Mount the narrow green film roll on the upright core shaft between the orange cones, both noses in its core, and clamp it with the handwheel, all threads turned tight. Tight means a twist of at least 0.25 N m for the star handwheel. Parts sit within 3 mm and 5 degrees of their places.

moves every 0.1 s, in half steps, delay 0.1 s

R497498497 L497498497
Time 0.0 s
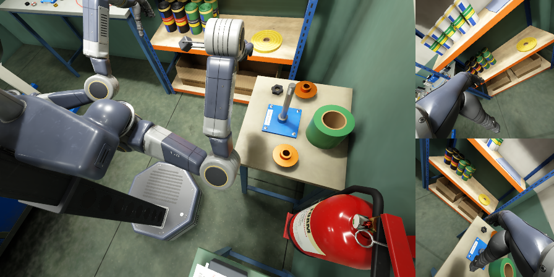C562 R498617366500600500523500597096t515488623i521606624m504606625r487607622l472604602e484624292 L417614441500600500476500403096t515512623i521394624m504394625r487393622l472396602e385617367

B501500498
B503501494
L497500500 B506503488
B508505481
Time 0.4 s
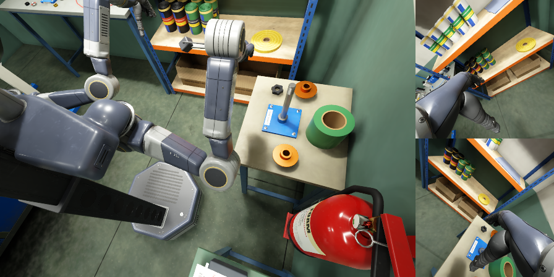C562 R499617364499600500525500597096t515488623i521606624m504606625r487607622l472604602e483624291 L419614441500600500474500403096t515512623i521394624m504394625r487393622l472396602e386617368

R496498501 B511506474
B514506468
B517507463
B520509458
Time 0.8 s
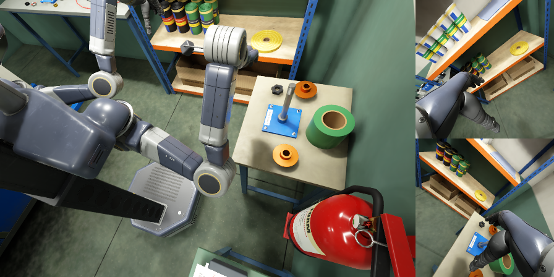C562 R501617358500600500534500594096t515488623i521606624m504606625r487607622l472604602e480624286 L430614441500600500465500406096t515512623i521394624m504394625r487393622l472396602e390617371

B522510452
B524510447
B526511442
B528512438
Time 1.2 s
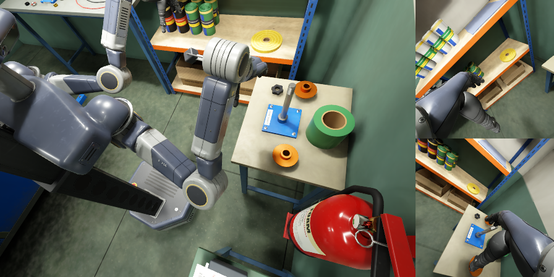C562 R505617346500600500549500587096t515488623i521606624m504606625r487607622l472604602e472624278 L448614440500600500451500413096t515512623i521394624m504394625r487393622l472396602e397617377

B530513434
B532514430
B534514427
B535514424
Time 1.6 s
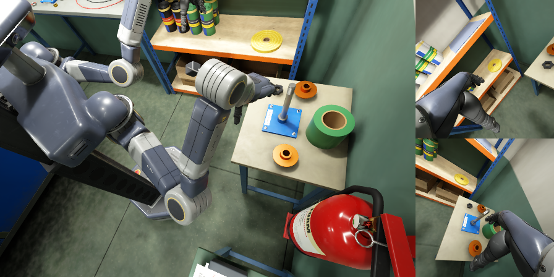C562 R507617329499600500566500575096t515488623i521606624m504606625r487607622l472604602e460624270 L471614433500600500433500425096t515512623i521394624m504394625r487393622l472396602e408617383

B536514422
B537515420
B538515418
B538516417
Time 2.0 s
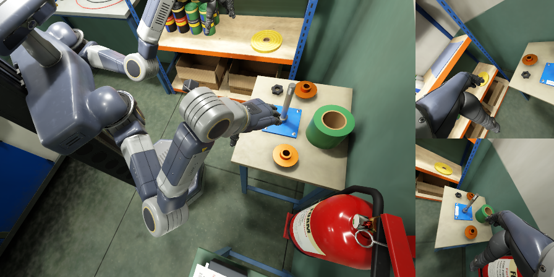C562 R505617310499600500583500556096t515488623i521606624m504606625r487607622l472604602e445624264 L495614419500600500417500444096t515512623i521394624m504394625r487393622l472396602e422617386

B538516417
B538515417
B538515417
B538515418
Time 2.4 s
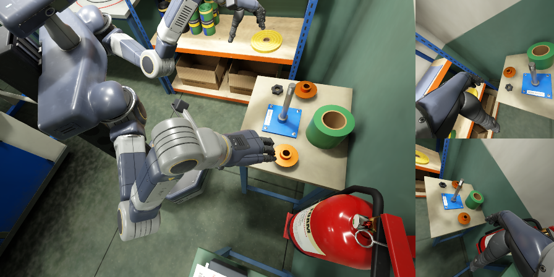C562 R497617291500600500594500533096t515488623i521606624m504606625r487607622l472604602e427624262 L516614399500600500406500467096t515512623i521394624m504394625r487393622l472396602e437617386

B537515419
B536515421
B535515424
B533514427
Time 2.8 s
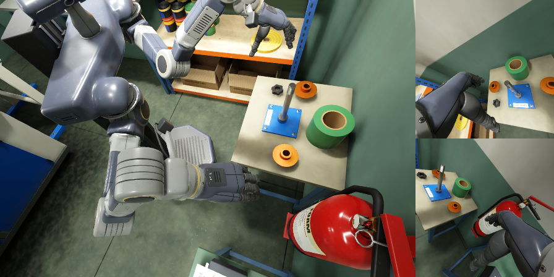C562 R486617276500600500600500509096t515488623i521606624m504606625r487607622l472604602e411624265 L531614376500600500400500491096t515512623i521394624m504394625r487393622l472396602e450617383

B532513430
B530512434
B529512438
B526511442
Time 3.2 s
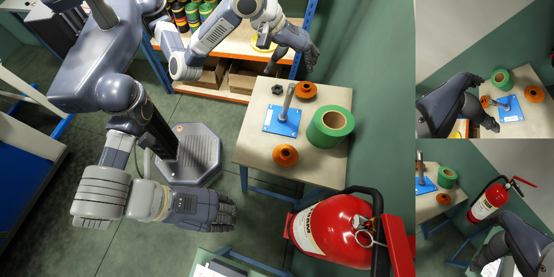C562 R474617265500600501599500488096t515488623i521606624m504606625r487607622l472604602e398624270 L538614354500600500401500512096t515512623i521394624m504394625r487393622l472396602e461617377

B524511446
B522510452
B520509457
B517507463
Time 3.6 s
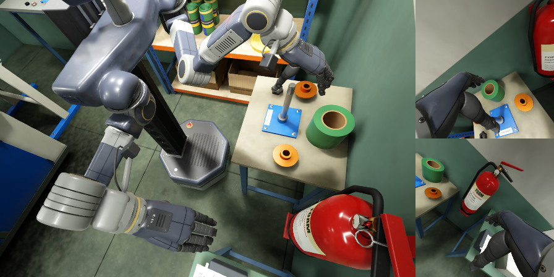C562 R463617259500600500596500473096t515488623i521606624m504606625r487607622l472604602e390624275 L541614337500600500404500527096t515512623i521394624m504394625r487393622l472396602e468617371

B514506469
B511505475
B508505480
B506503486
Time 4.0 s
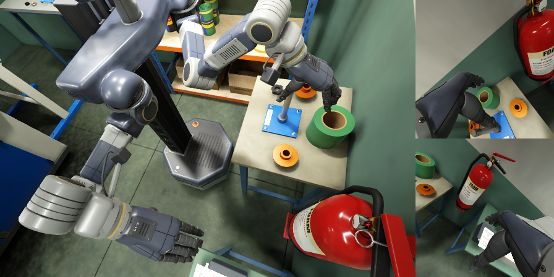C562 R457617256500600501594500466096t515488623i521606624m504606625r487607622l472604602e385624278 L541614327500600501406500535096t515512623i521394624m504394625r487393622l472396602e471617368

B503502493
hold
hold
hold
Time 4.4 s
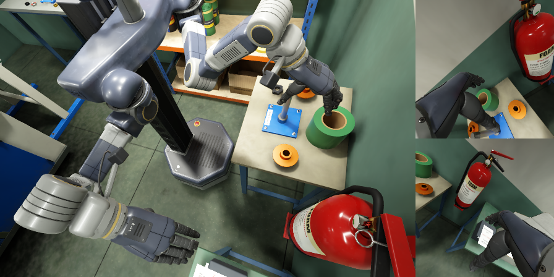C562 R457617256500600501593500464096t515488623i521606624m504606625r487607622l472604602e385624279 L541614326500600500407500536096t515512623i521394624m504394625r487393622l472396602e472617368

Rt500499500i500502500
Rt500493497i500508496m500504498r500502499
Rt498485492i500517490m500511493r500509495l500505497
Rt500480488i500520487m500520487r500513492l499509494
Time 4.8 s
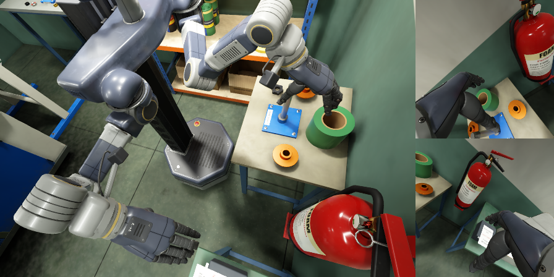C562 R457617256500600501593500464096t515481620i521611622m504611623r487610620l472605602e385624279 L541614326500600500407500536096t515512623i521394624m504394625r487393622l472396602e472617368

Rt500483487i500518485m500519486r500520486l498516486
Rt499490490i500510489l498516485
Rt500496495m500506495r500509492
Rm500502498r500504496l499506493
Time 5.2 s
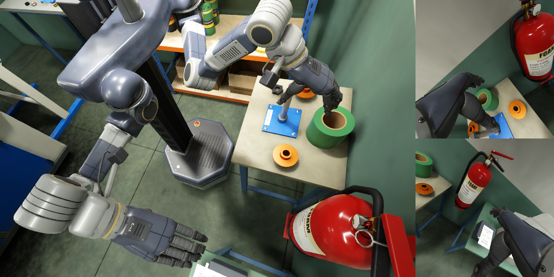C562 R457617256500600501593500464096t514464607i521629607m504630609r487629606l470622587e385624279 L541614326500600500407500536096t515512623i521394624m504394625r487393622l472396602e472617368

Rt501499499l499503497
hold
L506498506
L517498512497498500500e515506504
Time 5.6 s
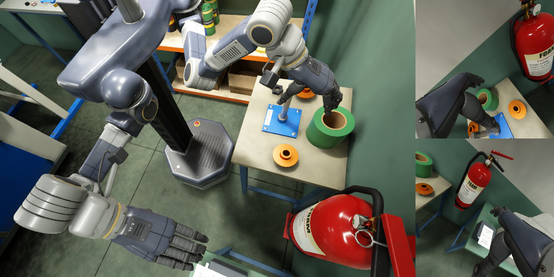C562 R456617256500600501593500464096t515464606i521630607m504630608r487631604l469625584e385624279 L541614327500600500407500536096t515512623i521394624m504394625r487393622l472396602e472617368

L529498519496494499500e527514507
L539500526494494497500e542516509
L549500530493494498500e551520515
L557500539492492497500e556520518
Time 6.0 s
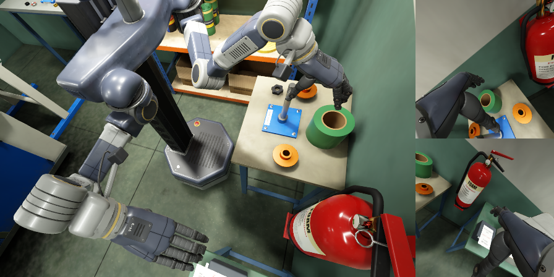C562 R457617256500600500593500464096t515464606i521630607m504630608r487631604l469625583e385624279 L550614331501600496405502532096t515512623i521394624m504394625r487393622l472396602e481620370

L564502546493490496500e565528526
L568502553493490496500e576528535
L571506559492492497500e579530544
L573510566493494496500e578534552
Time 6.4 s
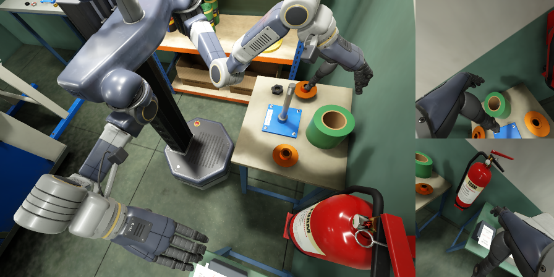C562 R457617256500600501593500464096t515464606i521630607m504630608r487631604l469625583e385624279 L566615342505599491403507525096t515512623i521394624m504394625r487393622l472396602e496626377

L571514573493494496500e578534561
L567522577494494497500e578540575
L560528582497496500500e575536583
L554536584e565538590
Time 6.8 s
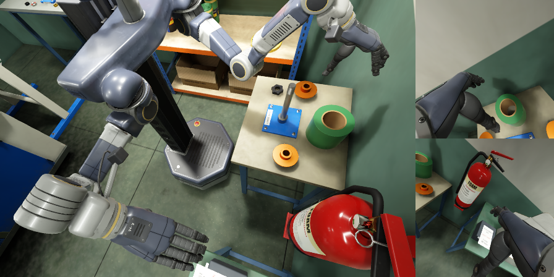C562 R457617256500600501593500464096t515464606i521630607m504630608r487631604l469625583e385624279 L581620358507599488403509521096t515512623i521394624m504394625r487393622l472396602e514634393

L545542587499500504500e558538597
L537550590498500507500e548538601
L528560590501500510500e535540605
L520572589504502507500e522544606
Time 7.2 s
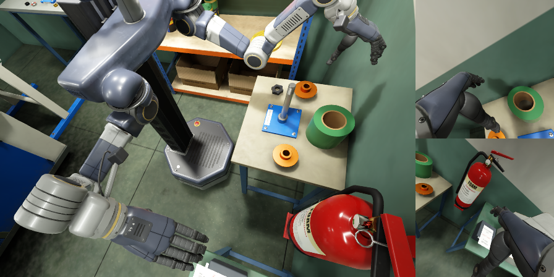C562 R457617256500600501593500464096t515464606i521630607m504630608r487631604l469625583e385624279 L590631377502599489402504520096t515512623i521394624m504394625r487393622l472396602e524643415

L513586591507506504500e505556606
L504600588510508502500e487564602
L493604579513510499500e472568591
L482598565511512497500e461566577
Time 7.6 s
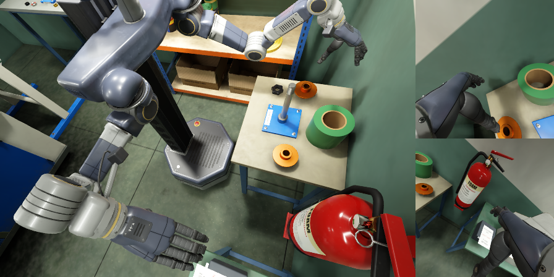C562 R457617256500600501593500464096t515464606i521630607m504630608r487631604l469625583e385624279 L591653396501600497403501526096t515512623i521394624m504394625r487393622l472396602e522657438

L474590548507512499500e457558564
L468578536506512500500e455548552
L467566529503512500500e457540542
L469554519500510503500e460534533
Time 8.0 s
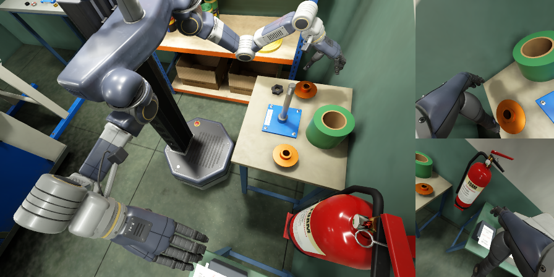C562 R457617256500600501593500464096t515464606i521630607m504630608r487631604l469625583e385624279 L585671405501600501406501535096t515512623i521394624m504394625r487393622l472396602e512669450

L472544514499508501500e467526524
L476532510499506501500e473520518
L483522505499506501500e483512511
L490510504
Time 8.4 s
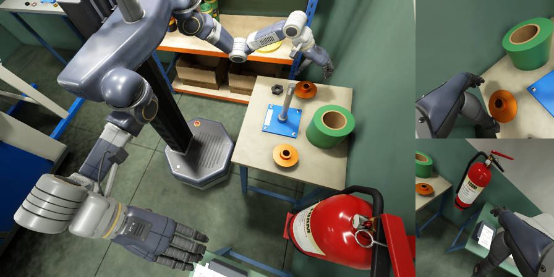C562 R457617256500600501593500464096t515464606i521630607m504630608r487631604l469625583e385624279 L579678406500600500408500540096t515512623i521394624m504394625r487393622l472396602e506673455

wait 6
L500498503
hold
hold
hold
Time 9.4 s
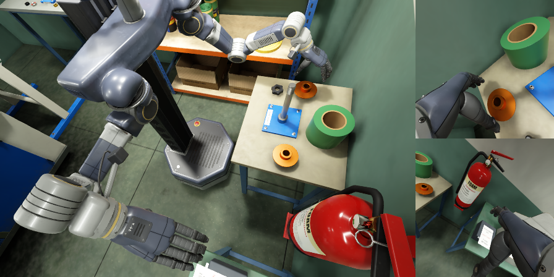C562 R457617256500600501593500464096t515464606i521630607m504630608r487631604l469625583e385624279 L579679407500600500409500541096t515512623i521394624m504394625r487393622l472396602e505674455

hold
Li501500500r500511501l500502501
Li502500500m501500500r500542494l502524507
Li502500500m502500500r502563467l506554496
Lr503550448l507561468
Lr502523457l505538455
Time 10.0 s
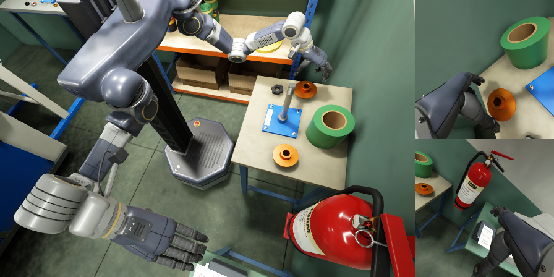C562 R457617256500600501593500464096t515464606i521630607m504630608r487631604l469625583e385624279 L579679406500600500409500541096t515512623i523394624m506394625r489457590l477451597e505674455

Ll501511465
Ll500500486
Lt500499500i501502501m500501500r500499495l500499494
L497506503t500491501i501512501m500509500
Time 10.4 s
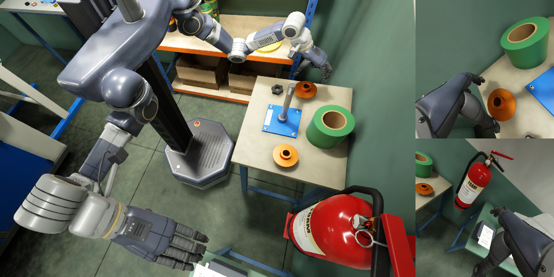C562 R457617256500600501593500464096t515464606i521630607m504630608r487631604l469625583e385624279 L579679406500600500409500541096t515512623i523395624m506394625r490461569l478462562e505674455

L497518503t500489501i500514501m500512500
L497534500t500486501i500511500m500512500
L497546500t500488500i500510499m500512500
L499548501t500488500i500510500m500512500
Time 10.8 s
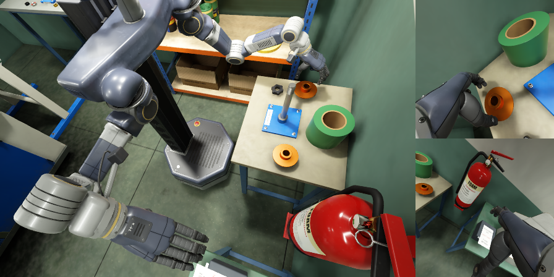C562 R457617256500600501593500464096t515464606i521630607m504630608r487631604l469625583e385624279 L579686406500600500409500541072t515497624i524411625m506409625r490460566l478461560e501677454

L499544501500500500500t500495500i500502500m500502500l501500499
L499534501t501484499i499507500m500507499r500500498l501499498
L499526501t500497500i500502500m500502500r501500500l501500500
L499516501t501486499i500509500m500509499r500500498l500500499
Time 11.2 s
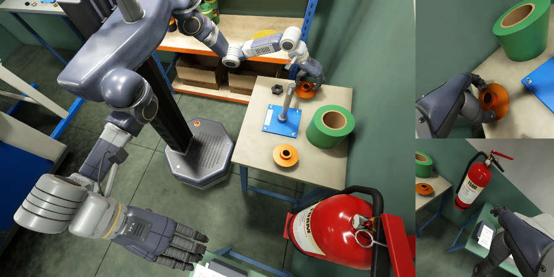C562 R457617256500600501593500464096t515464606i521630607m504630608r487631604l469625583e385624279 L579694406500600500409500541050t516483624i523419625m506417625r490460565l479461559e497679454

Lt499505500i500499500m500501500r500500501l500500501
Li500498500
Ll500500501
Rt500501501i500499501m500499501r500499501l500500501 Lt500500501i500501500m500500501
